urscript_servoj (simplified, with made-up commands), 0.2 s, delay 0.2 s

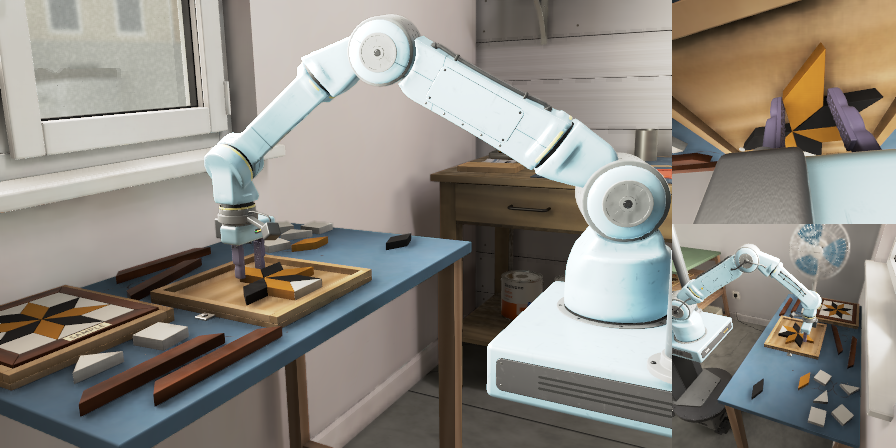R joints -20 51 -7 78 -9 60 -5, 652 169 811, 0 0 -100, 0 -100 0, 43. Torso joints 441. Camera -136 1040 1146, 54 -81 -22, -84 -55 -4
servoj([-0.3487, 0.8965, -0.1253, 1.3591, -0.1530, 1.0444, -0.0862])
rq_move(102)
set_torso([0.441])

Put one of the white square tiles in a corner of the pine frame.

servoj([-0.3329, 0.8723, -0.1398, 1.3334, -0.1637, 1.0897, -0.0868])
